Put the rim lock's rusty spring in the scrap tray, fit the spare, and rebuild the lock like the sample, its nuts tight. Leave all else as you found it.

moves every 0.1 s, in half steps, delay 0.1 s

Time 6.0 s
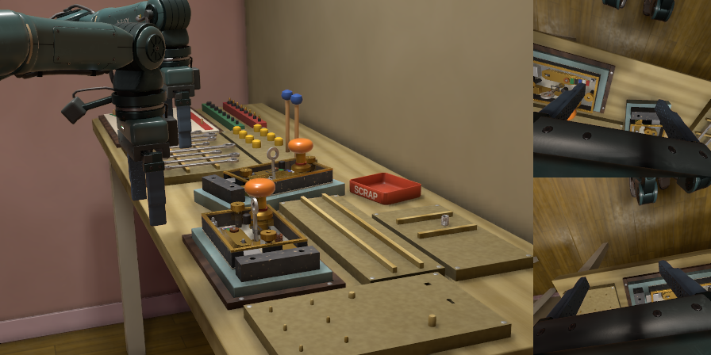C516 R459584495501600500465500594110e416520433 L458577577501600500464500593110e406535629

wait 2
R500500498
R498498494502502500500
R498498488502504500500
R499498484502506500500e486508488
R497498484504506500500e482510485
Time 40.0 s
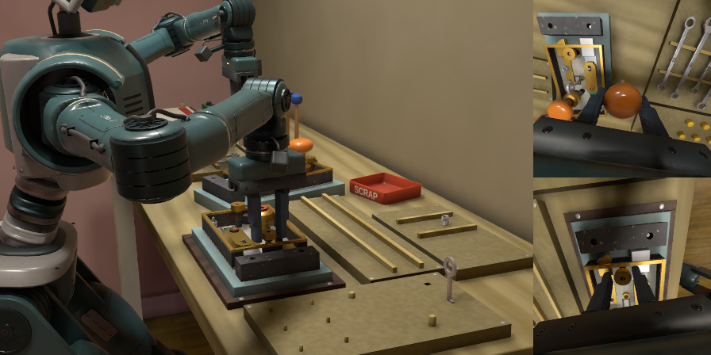C516 R499608529500600500406500467031e466557461 L483583652500600500467500594051e442545712

R500500500498564500500
R500500500500514500481
R500500500502458500500
R500500500500412500500e499494496
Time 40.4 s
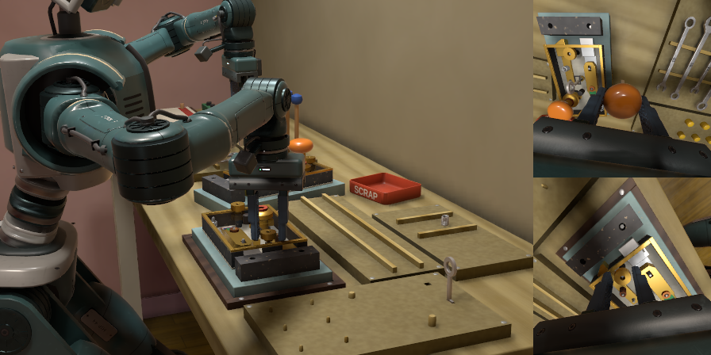C516 R499608529500600500401500513029e467557462 L484583652500600500467500594051e442545712

R500500500500392500500
R500500500500390500500
R502500500500390500500
R502500500502390500500
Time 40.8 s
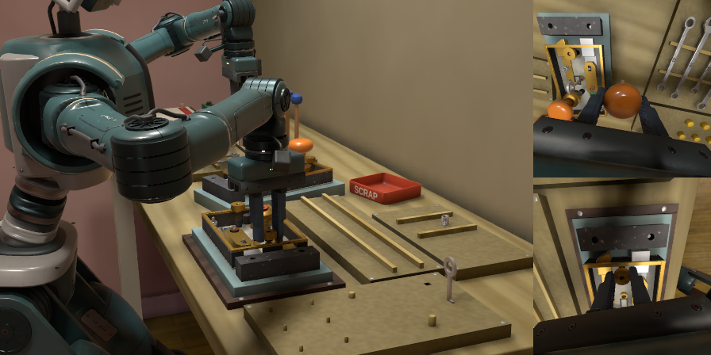C516 R498608529500600499418500443023e467557462 L483583652500600500467500594051e442545712

R502500500502390500500
R500500500502390500500
R500500500502390500500e500494500
R500500502502390500500
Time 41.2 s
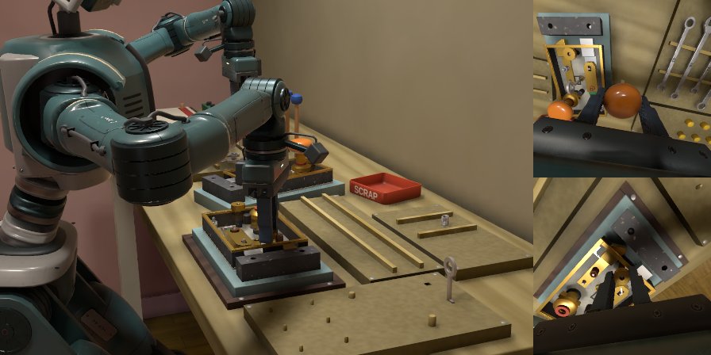C516 R499608529500600499487499401023e466558461 L483583652500600500467500594051e442545712

R500500502502390502500
R500500502502390502500
R500500502502390502500
R500500502502390502500
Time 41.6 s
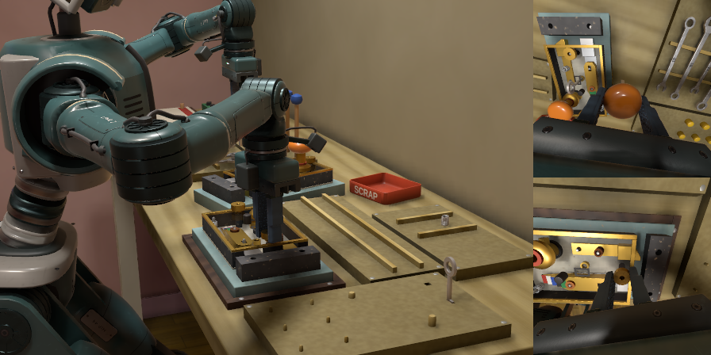C516 R499607529501600499564499424023e466557461 L483583652500600500467500594051e442545712

R500500502502390502500e500496500
R500500502502390502500
R500500502502390502500
R498500502500390502500
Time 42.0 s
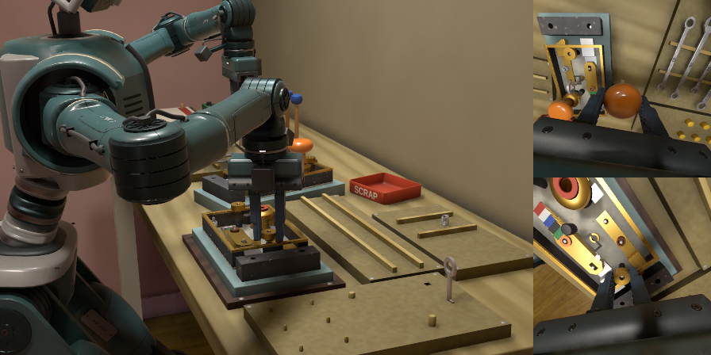C516 R499607529501600500600499496023e466557461 L484583652500600500467500594051e442545712

R498500502500388502500
R498500502500388502500e502496500
R498500502500390502500
R498500500500390502500
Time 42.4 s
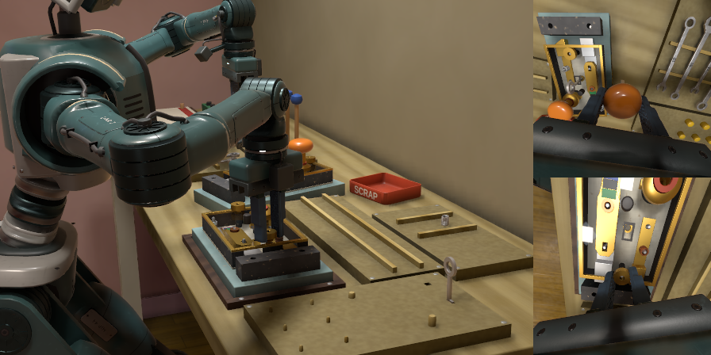C516 R499607529501600500570499572023e466557461 L484583652500600500467500594051e442545712

R498500500500390502500
R498500500498390502500
R498500500498390502500
R498500500498390502500e504494499
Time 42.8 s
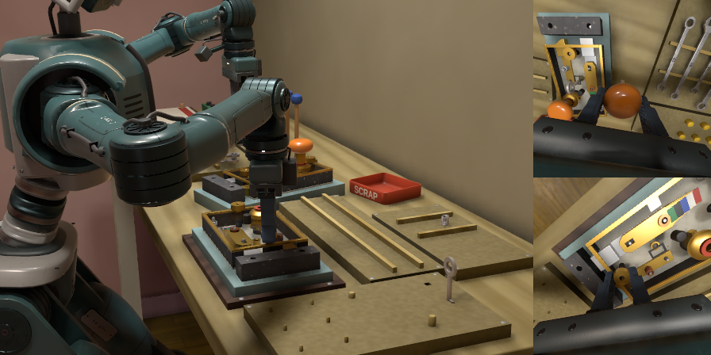C516 R499607529501600501494499600023e466558461 L484583652500600500467500594051e442545712

R498500498500390502500
R498500498500398500500
R500500498500436500500
R500500500500478500500
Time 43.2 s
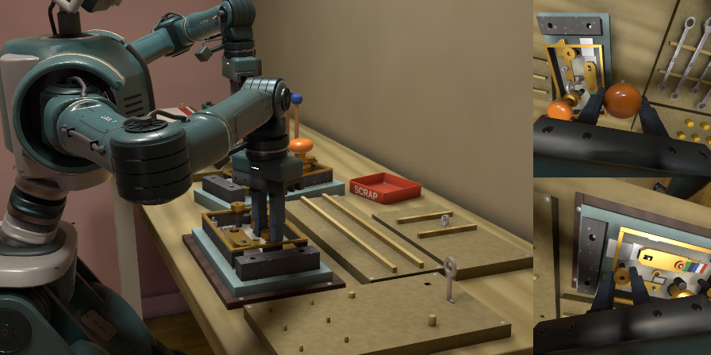C516 R499607529500600500423500564023e466557461 L484583653500600500467500594051e442545712

R500500500500496500500
hold
hold
R500500500500546500510
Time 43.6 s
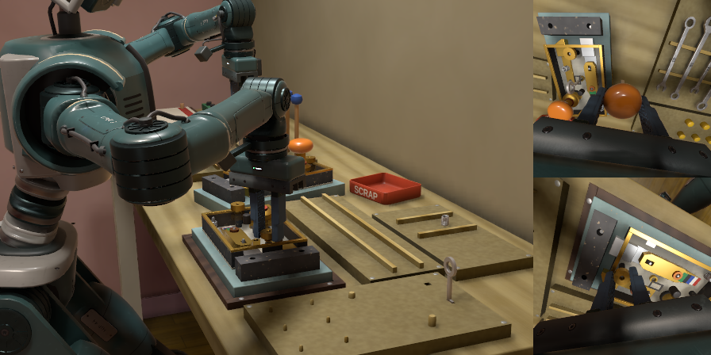C516 R499607529500600500417500556023e466558461 L484583652500600500467500594051e442545712

R500500500498594500508
R500500500498610500500
R500500500500610500500
R500500500500610500500e497494496
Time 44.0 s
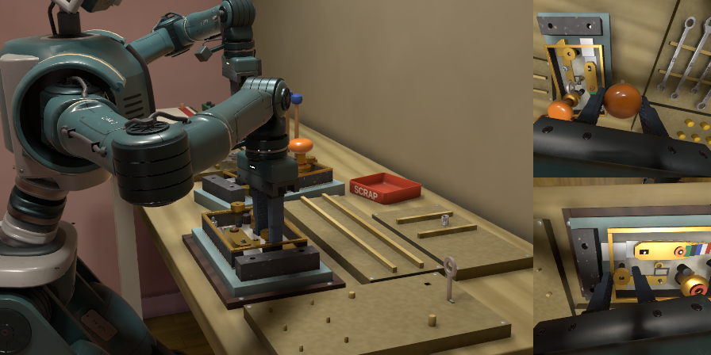C516 R499607529500600500459500591031e467558462 L484583652500600500467500594051e442545712

R500500500500610500500
R500500500500610500500
R500500500500610500500
R500500500500610500500
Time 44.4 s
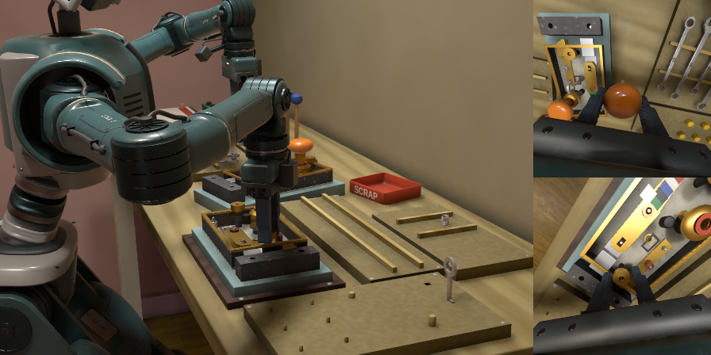C516 R499607529500600500540500592031e466557461 L484583652500600500467500594051e442544713

R500500500500610500500
R500500500500610500500e500494498
R500500500500610500500
R500498500498610500500
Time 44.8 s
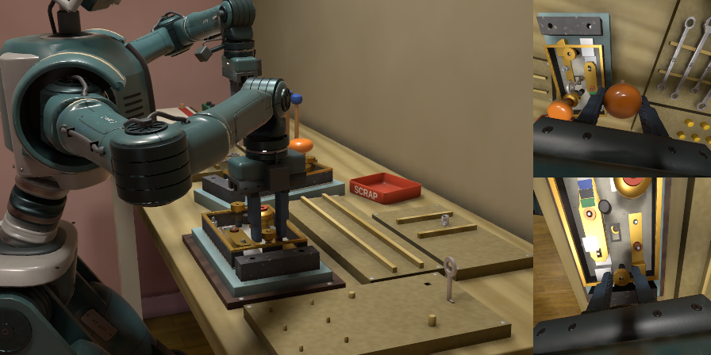C516 R499607529500600500591500542031e466557461 L484583652500600500467500594051e442545712

R500500498498610500500
R500500500500610500500
R500500500500610500500
R500500500500610500500e500494498
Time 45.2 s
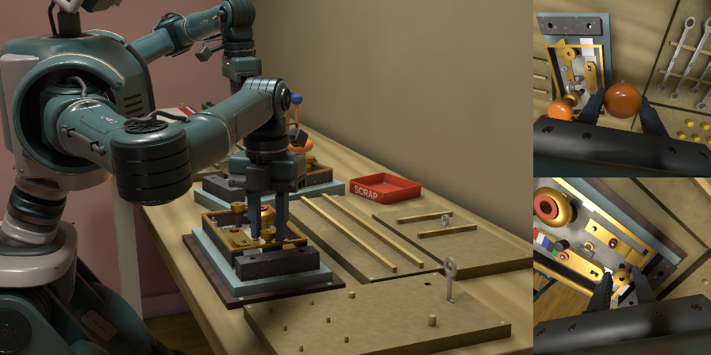C516 R499607529500600500587500451031e466558461 L484583652500600500467500594051e442545712

R500500500498610498500
R500500500498610500500
R500500500500610500500
R500500500500610500500
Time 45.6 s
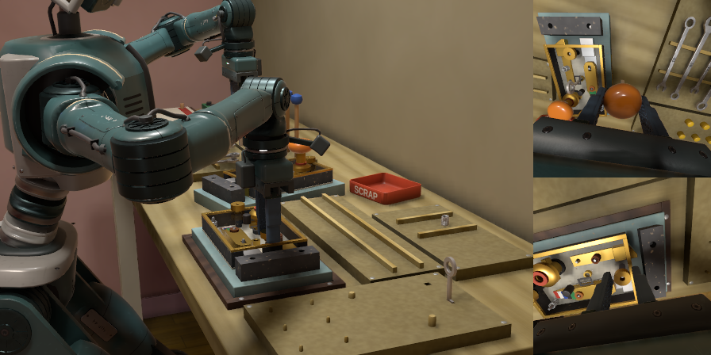C516 R499607529500600500533499406031e467557462 L484583652500600500467500594051e442545712

R500500500500610500500
R500500500500610500500e500496498
R500500500498610500500
R500500500498610500500
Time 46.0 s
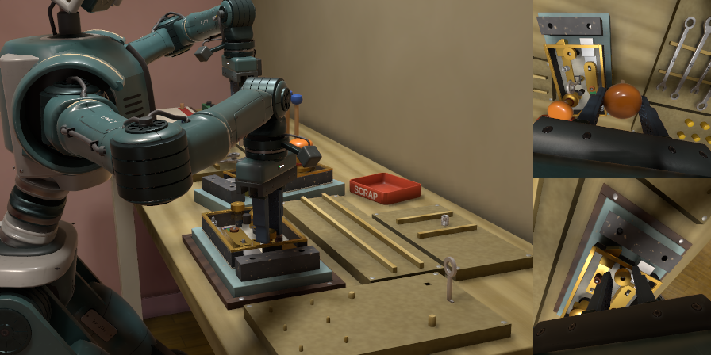C516 R499607529500600500443500418031e466557461 L484583652500600500467500594051e442545712

R500500500500610500500
R500500500500610500500
R498500500500602500500e502494502
R500500500500564500500
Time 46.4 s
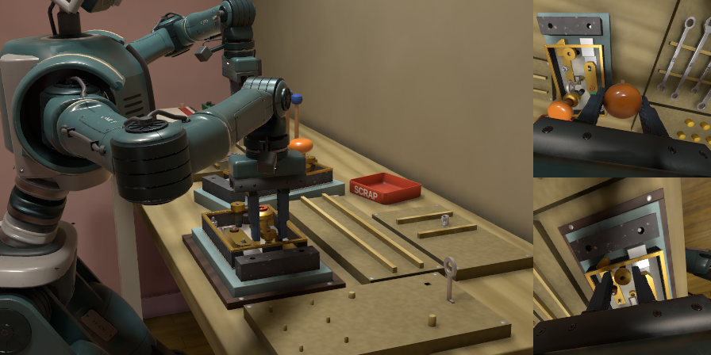C516 R499607529500600500401500487031e466557461 L484583652500600500467500594051e442545712

R500500498500516500481
R500500498500458500500
R500500500500412500500
R500500500500392500500
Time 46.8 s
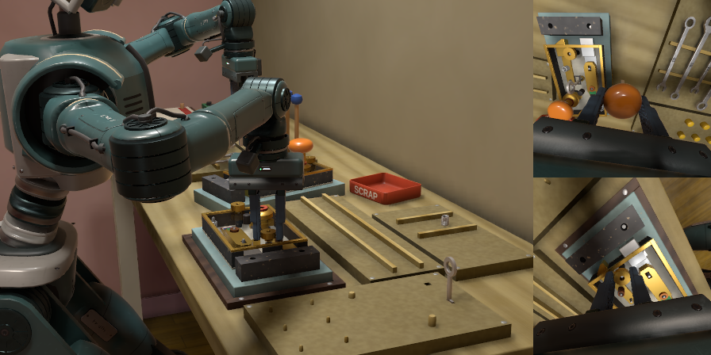C516 R499607529500600500400500501023e466557461 L484583652500600500467500594051e442545712

R500500500500390500500
R502500500500390500500
R502500500500390500500e502494498
R502500500502390500500
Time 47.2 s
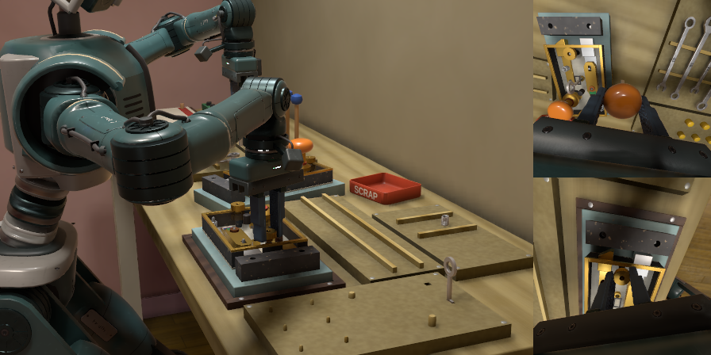C516 R499607529500600500431500428023e467558462 L483583652500600500467500594051e442545712

R500500500502390500500
R500500500502390500500
R500500500502390500500
R500500502502390500500
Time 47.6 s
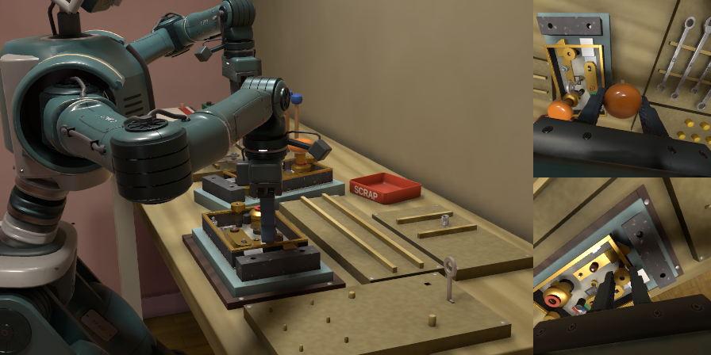C516 R499607529500600499507499400023e466557461 L484583652500600500467500594051e442545712

R500500502502390502500e500496498
R500500502502388502500
R500500502502388502500
R500500502502390502500
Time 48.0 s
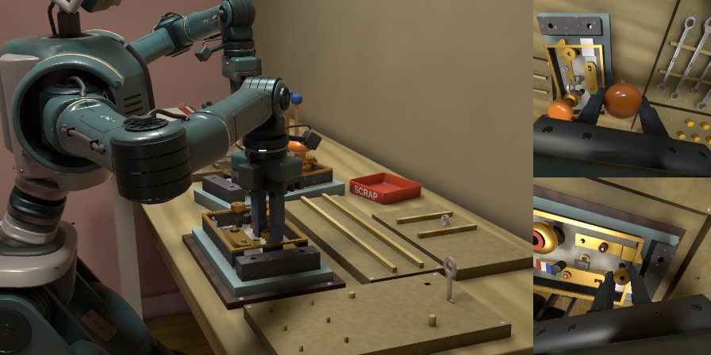C516 R499607529501600499579499438023e466557461 L484583652500600500467500594051e442545712

R500500502502390502500
R500500502502390502500
R498500502502390502500e500494500
R498500502500390502500
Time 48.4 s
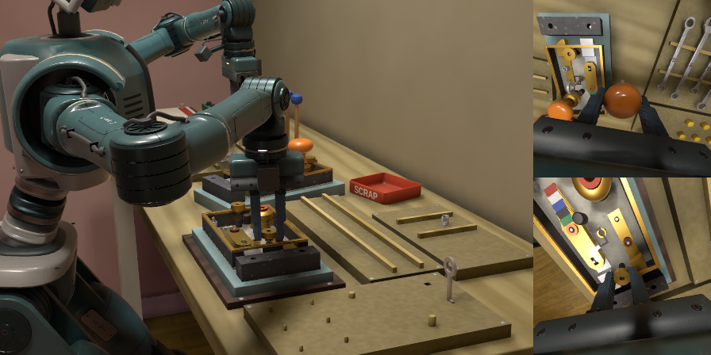C516 R499607529501600500599499517023e466558461 L483583652500600500467500594051e442545712

R498500502500390502500
R498500502500390502500
R498500500500390502500
R498500500500390502500
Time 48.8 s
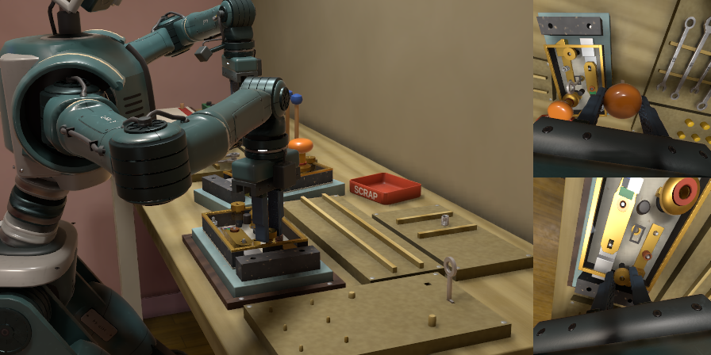C516 R499607529501600500554499584023e466557461 L484583652500600500467500594051e442545712

R498500500500390502500e502496502
R498500500500388502500
R498500500500390502500
R498500500498390502500
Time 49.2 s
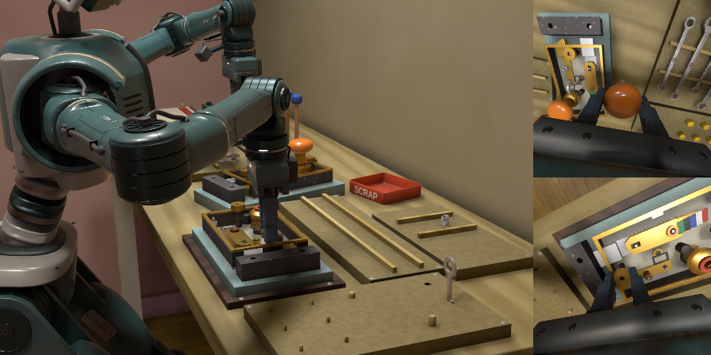C516 R499607529500600501473500596023e466557461 L484583652500600500467500594051e442545712

R498500500500398500500
R500500498500436500500
R500500498500476500500
hold
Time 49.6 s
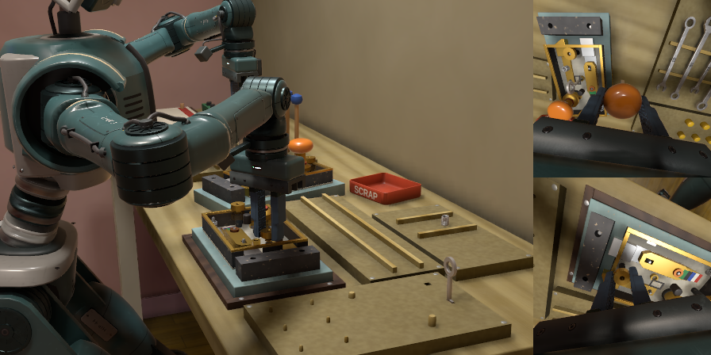C516 R499607529500600500418500558023e466558461 L484583652500600500467500594051e442545712

hold
R500500500500546500510e502492502
R500500500498592500508
R500500500500608500500
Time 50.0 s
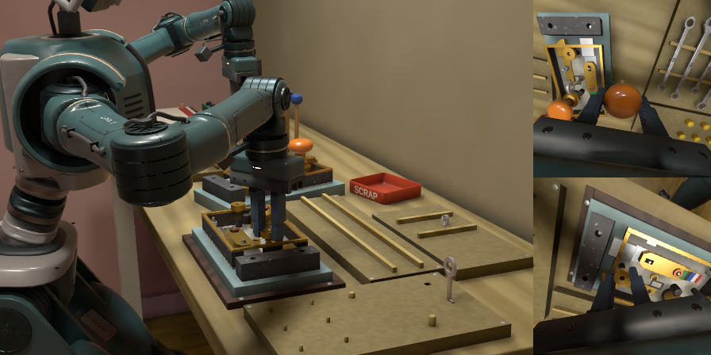C516 R499607529500600500426500567024e466557461 L483583652500600500467500594051e442545712

R500500500500608500500
R500500500500608500500
R500500500500608500500
R500500500500610500500
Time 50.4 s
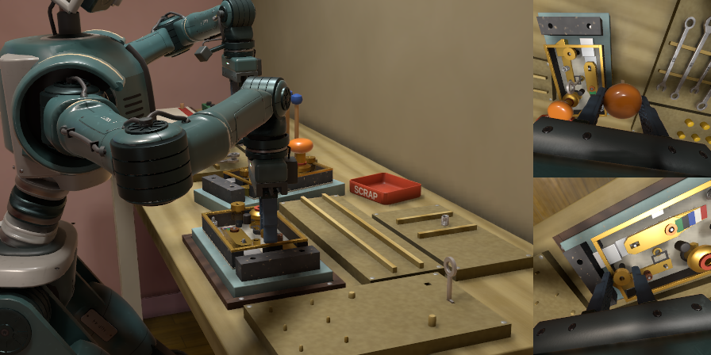C516 R499607529500600500498500600031e466558461 L484583652500600500467500594051e442545712

R500500500500610500500e500492498
R500500500500608500500
R500498500500608500500
R500500500500608500500
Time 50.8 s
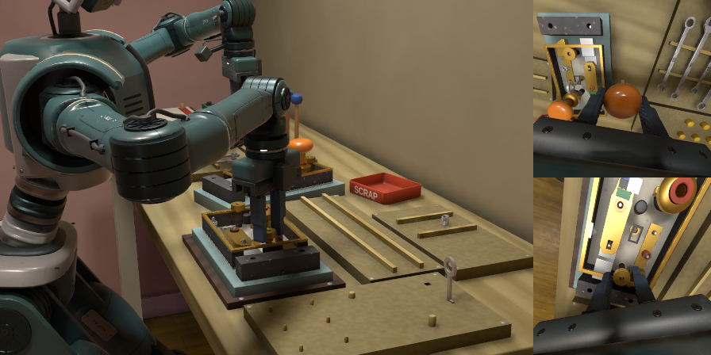C516 R499607529500600500572500569031e466557461 L484583652500600500467500594051e442545712

R500500500500608500500
R500500500498608500500
R500500500498610500500
R500500500500610500500e502492500
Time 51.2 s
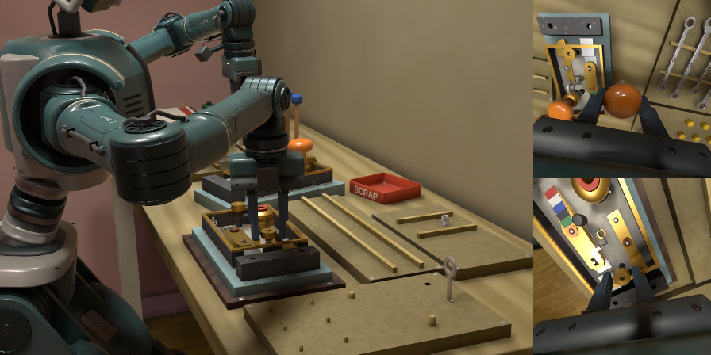C516 R499607529500600500600500495031e466557461 L484583652500600500467500594051e442545712

R500500500500608500500
R500500500500608500500
R500500498500608500500
R500500498498608500500
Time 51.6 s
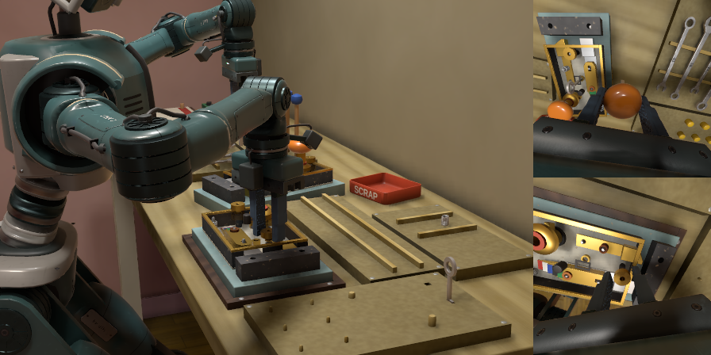C516 R499607530500600500564500423031e466557461 L483583652500600500467500594051e442545712

R500500500498608500500
R500500502500610498500
R500500500500610498500
R500500500500608500500e502494500
